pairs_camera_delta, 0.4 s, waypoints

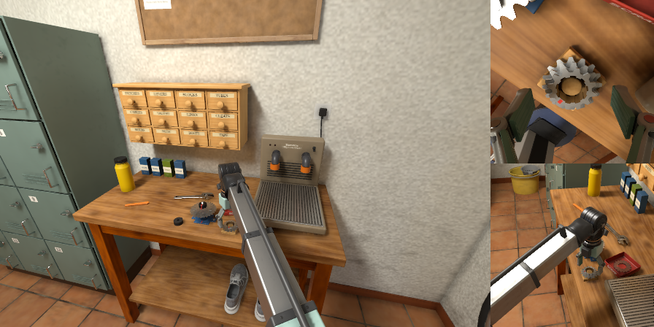R -61 237 846, -1 91 42, 84 -22 49, 79. Base. Camera 606, 0 -91 -41

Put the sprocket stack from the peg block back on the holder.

position x=+0 y=+19 z=+9 rotation rx=-1.2 ry=+0.1 rz=-0.3 | base forward=+0 left=+0 turn_left=+0.0
